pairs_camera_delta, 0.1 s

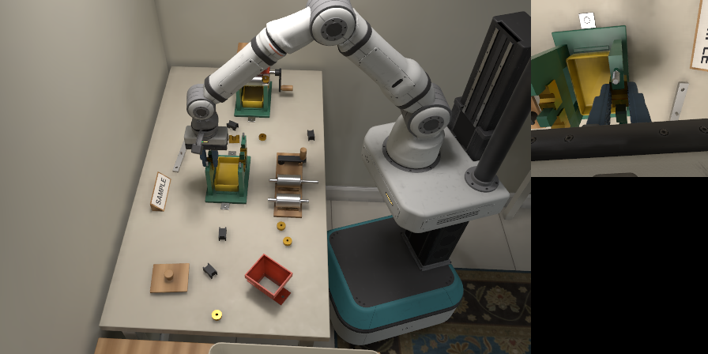R -156 -43 1380, 1 64 77, -100 -3 4, 19. Base. Camera 1142, -1 -63 -77

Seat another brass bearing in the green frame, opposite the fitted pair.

position x=+0 y=+0 z=+0 rotation rx=-0.1 ry=-0.1 rz=+0.0 grip=+11
